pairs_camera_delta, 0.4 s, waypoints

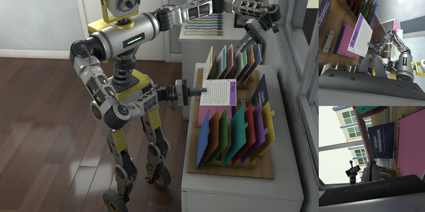R 197 -65 1500, 99 -6 -14, 13 82 56, 3. L 355 -253 1480, -68 74 -5, -67 -64 -37, 17. Base. Camera 1894, -5 -78 -62

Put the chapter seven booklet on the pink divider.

R: position x=-9 y=+25 z=+21 rotation rx=+0.0 ry=-6.3 rz=+5.6 grip=-3 | L: position x=-28 y=-36 z=+40 rotation rx=+0.9 ry=+10.7 rz=-10.8 | base forward=+0 left=+0 turn_left=+0.0
